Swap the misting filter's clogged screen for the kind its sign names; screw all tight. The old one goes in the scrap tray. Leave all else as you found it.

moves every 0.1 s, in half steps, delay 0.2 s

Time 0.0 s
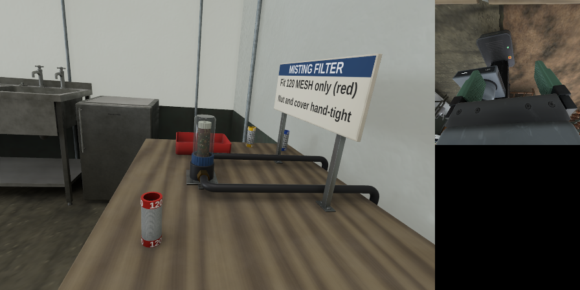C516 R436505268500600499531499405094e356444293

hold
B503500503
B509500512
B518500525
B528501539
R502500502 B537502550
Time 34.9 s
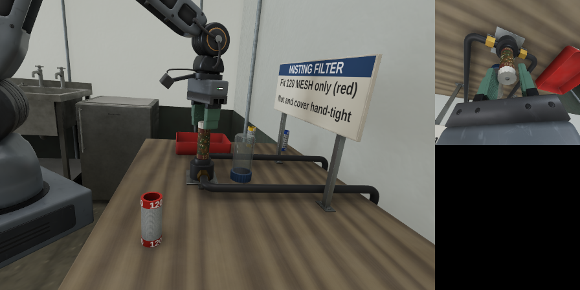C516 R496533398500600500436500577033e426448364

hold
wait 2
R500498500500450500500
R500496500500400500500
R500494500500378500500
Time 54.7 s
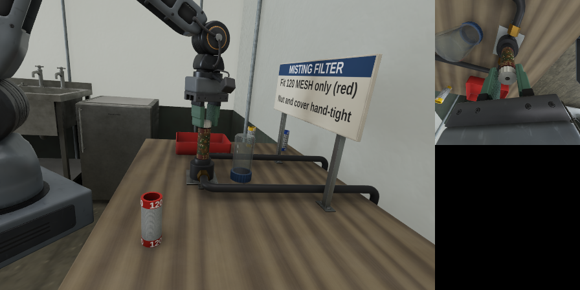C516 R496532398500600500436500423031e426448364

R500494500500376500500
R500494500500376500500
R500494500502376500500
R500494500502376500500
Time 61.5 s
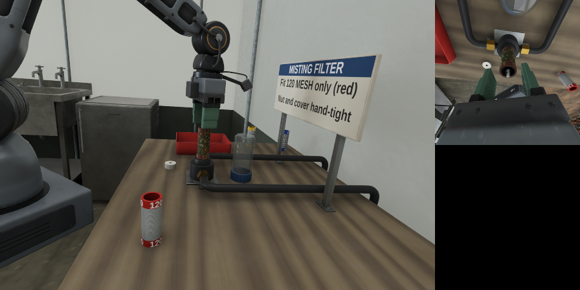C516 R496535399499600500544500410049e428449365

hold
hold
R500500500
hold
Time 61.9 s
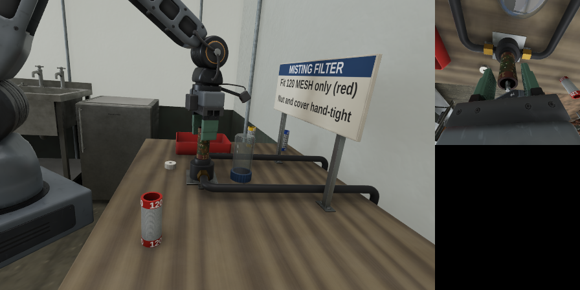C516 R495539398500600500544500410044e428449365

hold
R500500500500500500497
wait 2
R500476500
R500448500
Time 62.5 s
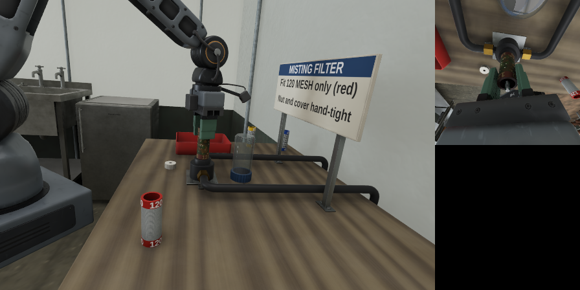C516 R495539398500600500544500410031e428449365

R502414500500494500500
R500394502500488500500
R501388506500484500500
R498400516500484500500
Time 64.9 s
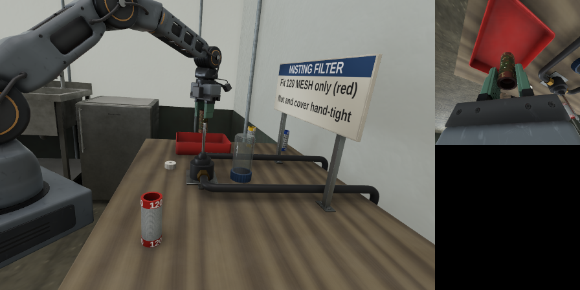C516 R491537462500600500577500437031e439469397

hold
R500526500
R502554500
R502564500
R500554498
R500538498
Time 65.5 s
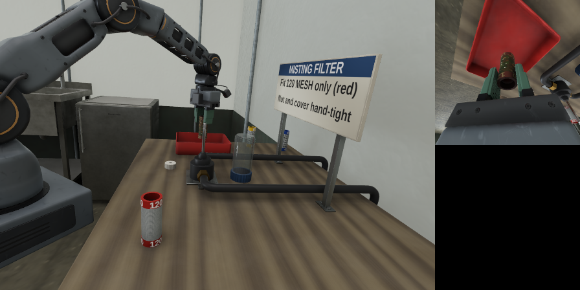C516 R492546462500600500577500437031e441472399

R500526500
R500516500
R500510500
hold
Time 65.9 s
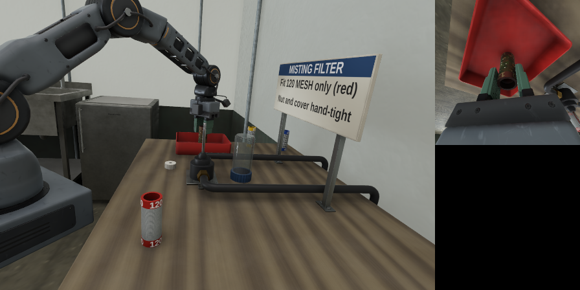C516 R492552461500600500577500437031e441473399

hold
R500502500500500500519
hold
hold
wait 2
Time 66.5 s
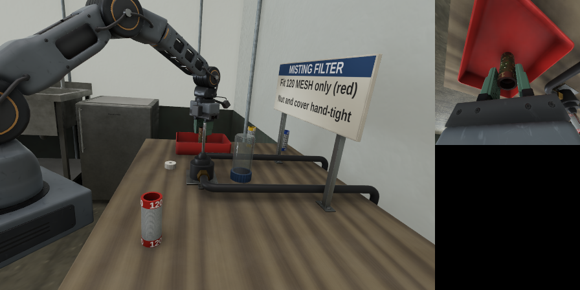C516 R492553461500600500577500437038e442473400

R500498500
hold
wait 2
R500476500500502500516
R500452498
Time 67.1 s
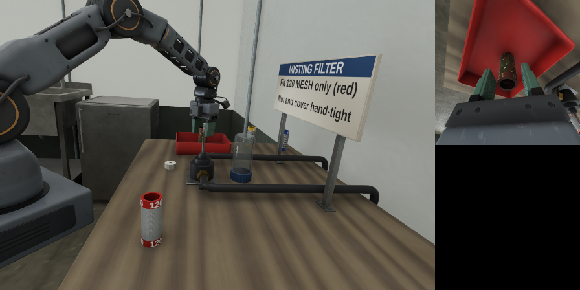C516 R492553461500600500577500437050e442473400

R495446487500506500500
R488458467500514500500
R479472434500522500500
R470482405500528500500
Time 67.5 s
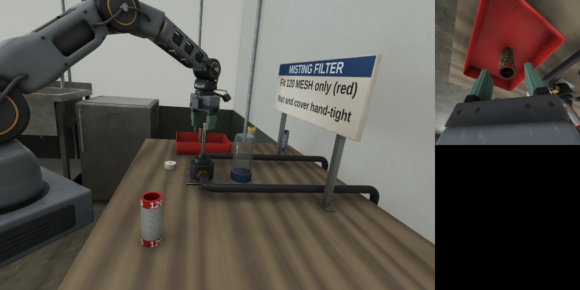C516 R491544460500600500575500434066e439468396

R462490387500530500500
R459494382498532500500
R461498378498534500500
R464500377498534500500
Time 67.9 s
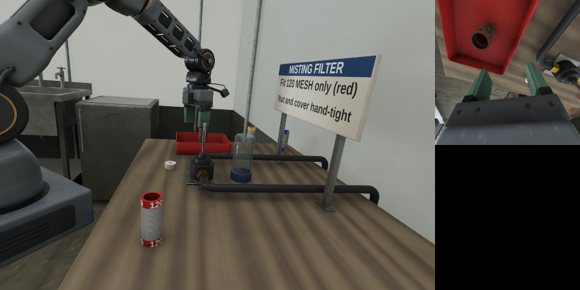C516 R484541440500600501561500420066e430455381

R468500377500534502500
R472500376500532502500
R480500373498532500500
R486500373498534500500
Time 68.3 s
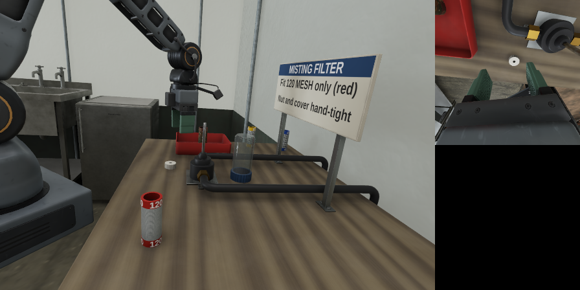C516 R477541414500600501539501408066e419447366

R492500372498534500500
R498500371498534500500
R504500371498534500500
R508500370498534500500
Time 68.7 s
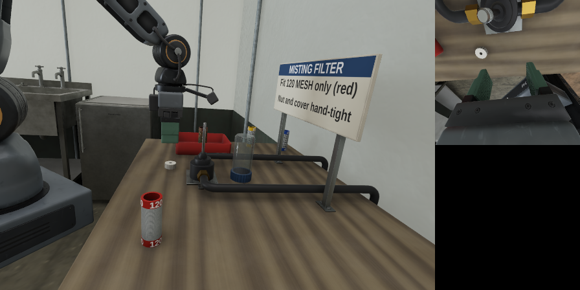C516 R474541387500600501516501401066e409444356

R512500372498532500500
R516500373498532500500
R519498377498532500500
R518498385498530500500
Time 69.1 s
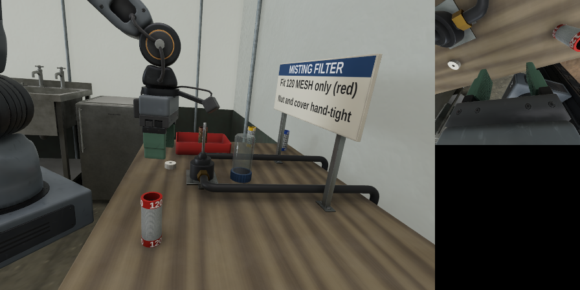C516 R476541361500600501492501400066e406444353

R514500410498520500500
R511500436498512500500
R508500459498506500500
R505500473
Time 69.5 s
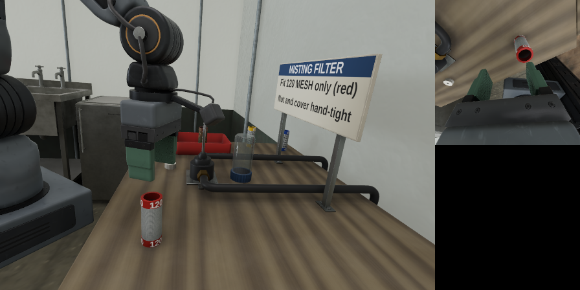C516 R479541340500600501474501403066e409444351

R504500483
R503500490
hold
hold
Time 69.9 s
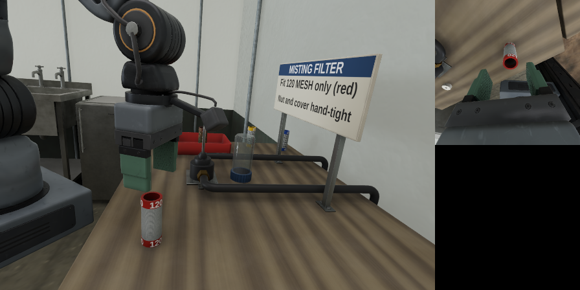C516 R480541334500600500472500404066e411444351

hold
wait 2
R502526496500500500488
R503550492
R501558494
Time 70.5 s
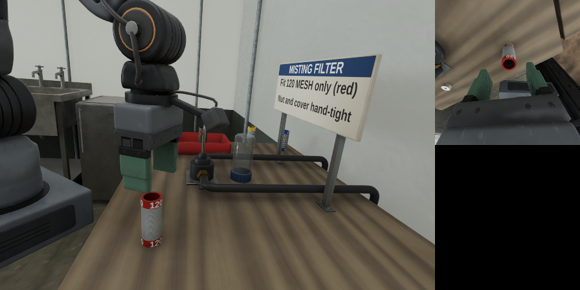C516 R480543334500600500472500404066e412444350

R500546498
R500532500
R500522500500500500475
R500512500
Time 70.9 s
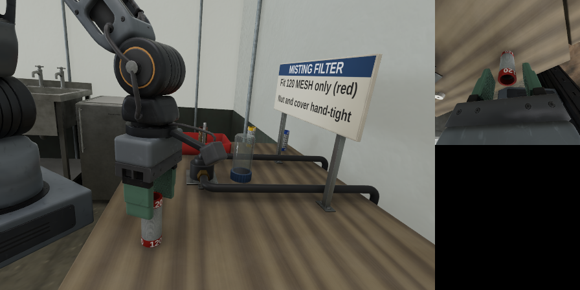C516 R480553333500600500472500404054e419446348

hold
hold
hold
hold
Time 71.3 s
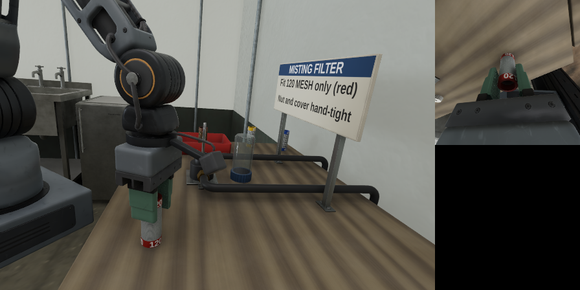C516 R480554333500600500472500404032e420446348

R503478508500498500496
R504458518500492500500
R511440547500482500500
R518434574500472500500
R525430596500466500500
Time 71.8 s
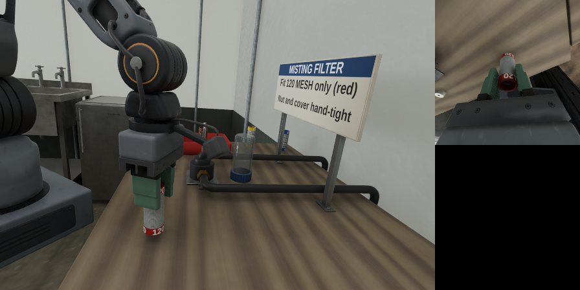C516 R481547337500600500479500402032e415445350

R524430606502462500500
R526430612502462500500
R526432612502462502500
R526432612502462502500
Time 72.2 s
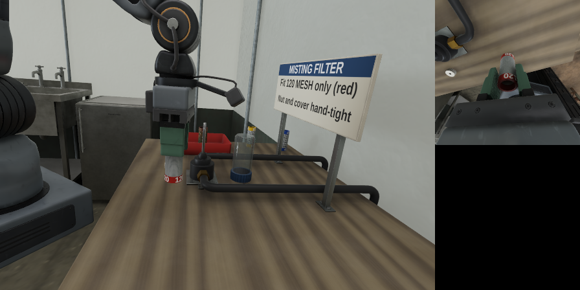C516 R486532359501600499504499400032e410444353

R526434612502462500500
R526436612500464500500
R526444606500466500500
R522460588502472500500
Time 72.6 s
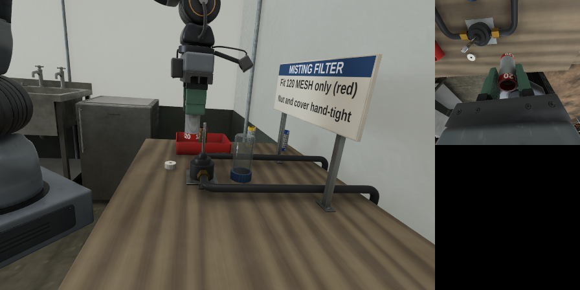C516 R491518382500600499531499405032e414445356

R515476565502482500500
R511490541
R509500525500498500500
R505506513
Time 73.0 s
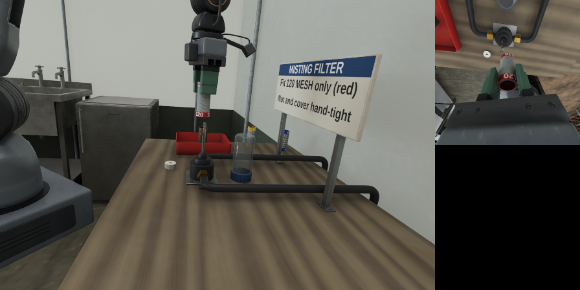C516 R495512396500600500544500410032e420446361

R503508506
hold
hold
hold
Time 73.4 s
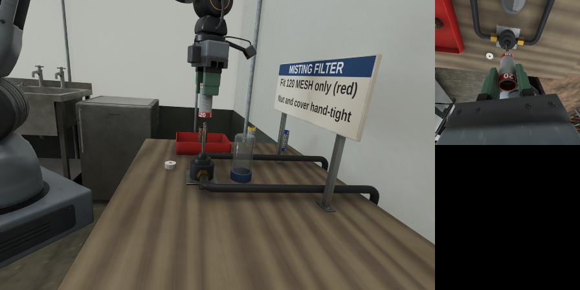C516 R496513398500600500544500410032e421447362

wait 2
R498524502
R498554502
R500584502
R500596500
R500586500
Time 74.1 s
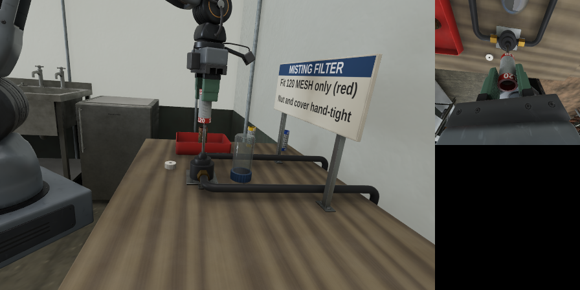C516 R495518398500600500544500410032e422447362

R500564500
R500540500
R500524500
R498514498
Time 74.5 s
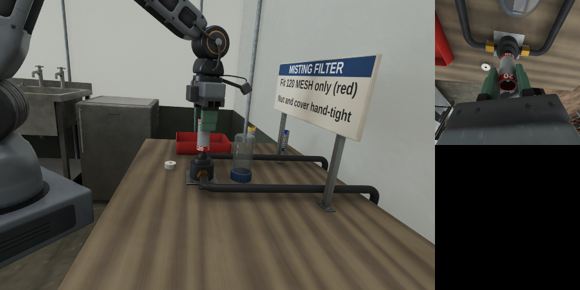C516 R496537399500600500544500410032e428449365

R500510500
hold
R500500500500500502500
hold
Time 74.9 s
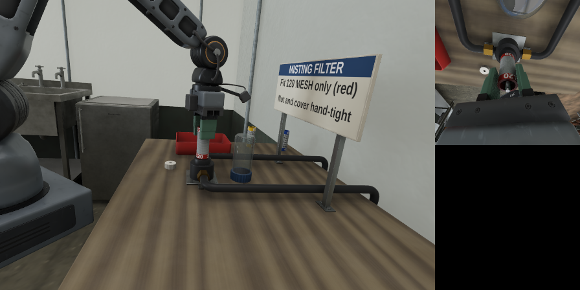C516 R495540399501600500544500410032e429450365

hold
R500500500500500500517
hold
hold
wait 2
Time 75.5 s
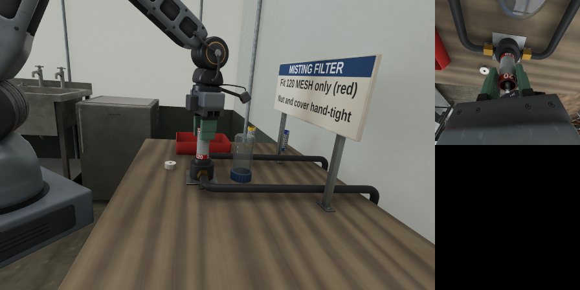C516 R496540398500600500544500410032e429450365

hold
hold
hold
R500476500500500500518
R498450500
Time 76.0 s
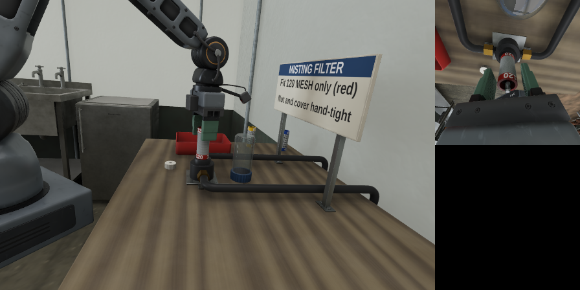C516 R496540399500600500544500410049e429450365

R494420503500504500500
R487408509500510500500
R464430524500512500500
R440468539500510500500
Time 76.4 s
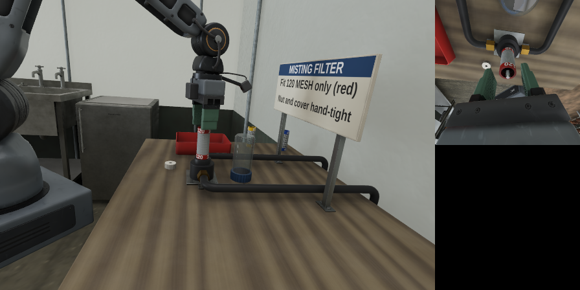C516 R495528399500600500542500409050e423447363

R425514548500510500500
R425546548500512500500
R436580541500514502500
R451602531500514502500
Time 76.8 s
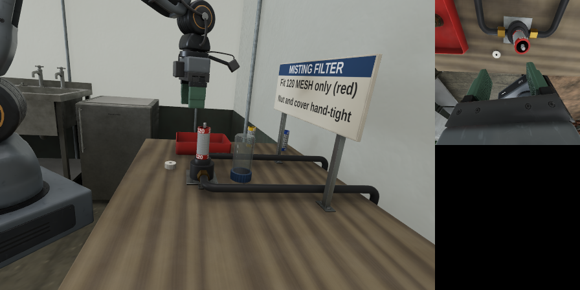C516 R484522406501600500535500407067e417446362

R468614520500514502500
R481608510500512500500
R490584505500508500500
R496558502502506500500
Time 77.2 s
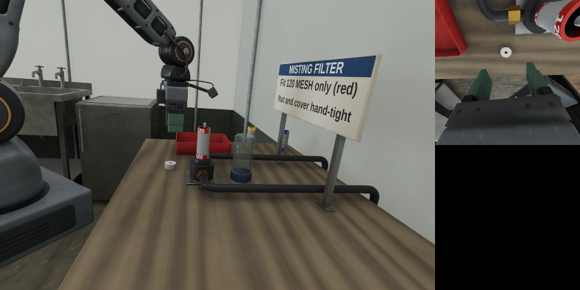C516 R473545413500600500525500403067e421448368

R498538500
R500524500
R500514500
R500508500
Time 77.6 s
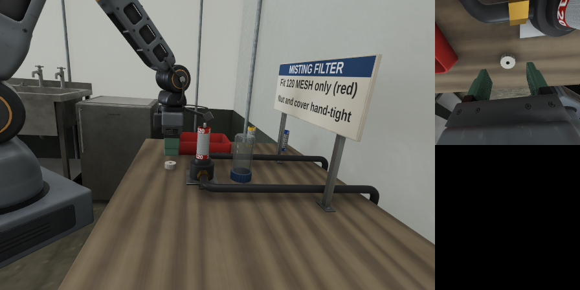C516 R472557413500600500521500402067e425450372

R500504500
hold
hold
hold
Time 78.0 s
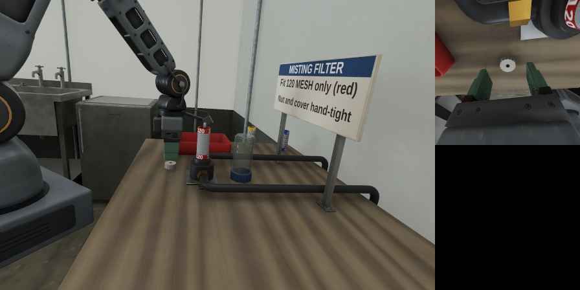C516 R472558413500600500521500402067e426450373

hold
R500518500498500500483
R498534498
R498538500
R500530500
R500522500
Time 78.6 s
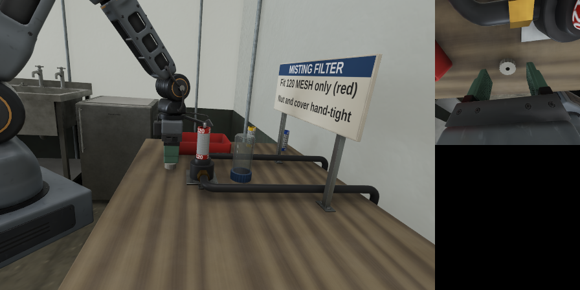C516 R472563413500600499521500402058e428452375

R500514500500500500472
R500506500
R500502500
hold
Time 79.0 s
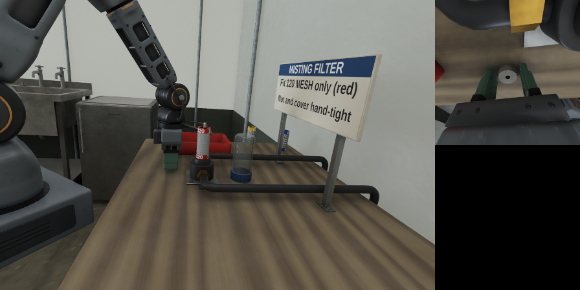C516 R472567413500600499521500402036e430453377

hold
hold
R500480500502484500500
R500458500502464500500
R502442498500432500500
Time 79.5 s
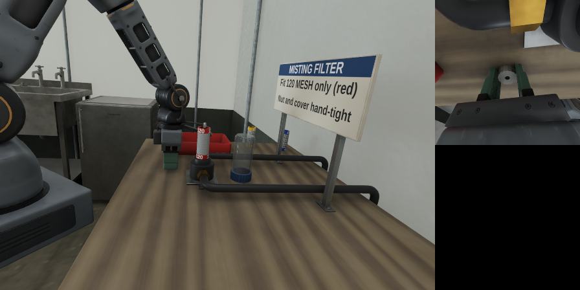C516 R472567413500600500522500403031e429453376

R504440498500406500500
R506438497500392500500
R508436495500388500500
R511436495500386500500
